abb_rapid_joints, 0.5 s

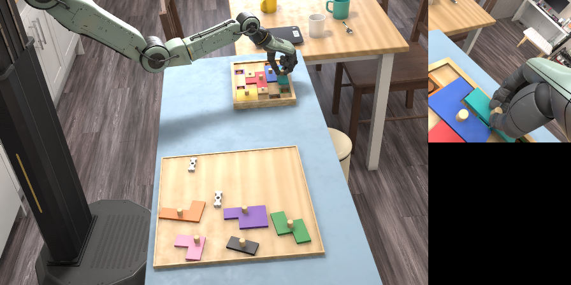R joints -24 38 64 -3 -63 7, 759 323 863, 2 4 -100, 95 32 3, 6, tips 19 43 148, 30 68 150, 8 69 149, -14 52 68. Torso joints 640. Base. Camera 747 -1364 1848, -13 78 -61, 99 9 -9
MoveAbsJ [-24.4,37.8,63.7,-2.5,-63.1,6.6], vmax, fine, tool0;
g_MoveTo 6.3;
Set_thumb [19.3,43.1,148.2];
Set_index [30.4,67.6,150.2];
Set_middle [7.8,69.3,149.4];
Set_ring [-13.9,51.6,67.7];
Set_torso [639.5];
Set_base [0.0,0.0,0.0];

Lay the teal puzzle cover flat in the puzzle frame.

MoveAbsJ [-24.3,37.6,61.8,-2.0,-60.6,6.0], vmax, fine, tool0;
g_MoveTo 0.0;
Set_thumb [19.5,50.1,146.2];
Set_index [29.4,64.0,149.1];
Set_middle [7.7,65.7,148.3];
Set_ring [-13.9,50.7,68.2];
